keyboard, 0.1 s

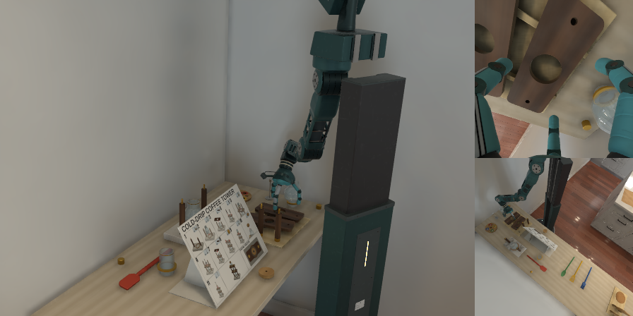R 233 1015 2166, 0 100 0, 50 0 86, 126, tips 0 -71 153, 62 36 152, -62 36 152. Base. Camera 1094, 1 35 94, 100 -3 0

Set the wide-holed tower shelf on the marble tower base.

> a2 f8
